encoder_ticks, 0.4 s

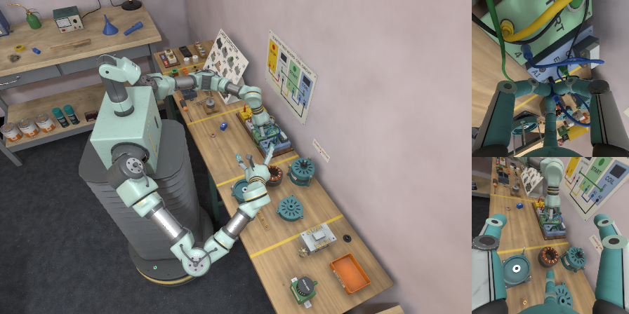R joints 46 43 -34 107 -94 72 -143, 503 -85 302, 15 93 -34, 97 -20 -11, 142, tips 0 -82 147, 71 41 147, -71 41 147. L joints 58 43 -61 91 -137 85 36, 593 226 101, 30 -26 -92, 91 37 19, 8, tips 0 14 131, 8 -4 129, -11 -6 132. Torso joints 418. Base. Camera 370 -792 1220, 4 62 -78, 100 -7 0
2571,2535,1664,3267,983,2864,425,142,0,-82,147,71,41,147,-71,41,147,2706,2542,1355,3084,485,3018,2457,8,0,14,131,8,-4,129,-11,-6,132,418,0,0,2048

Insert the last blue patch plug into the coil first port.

2570,2535,1664,3268,983,2863,425,142,0,-82,147,71,41,147,-71,41,147,2678,2534,1358,3066,478,2982,2456,0,0,5,125,2,0,125,0,5,122,418,0,0,2048
